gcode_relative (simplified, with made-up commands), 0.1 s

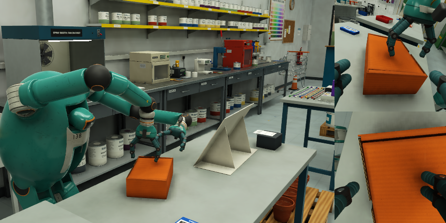R 438 26 908, -6 0 -100, 99 13 -6, 88, tips 0 -53 146, 12 51 147, -12 52 147. L 507 174 932, -10 -97 -23, -97 5 22, 113, tips 0 65 146, 12 -64 147, -12 -65 147. Base. Camera 924 -1290 1438, -27 93 -23, 96 28 1

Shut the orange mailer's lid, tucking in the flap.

T1 G91 G1 X-1.8 Y-5.5 Z13.4 A0.0 B0.0 C0.0 S71.0
T1 M100 (thumb) 0.0 1.6 0.1
T1 M100 (index) 0.0 -3.6 0.0
T1 M100 (middle) 0.0 -4.6 0.0
T2 G91 G1 X6.5 Y17.8 Z5.4 A4.4 B-5.5 C0.2 S97.2
T2 M100 (thumb) 0.0 -1.6 0.1
T2 M100 (index) 0.0 4.5 0.2
T2 M100 (middle) 0.0 3.8 0.1
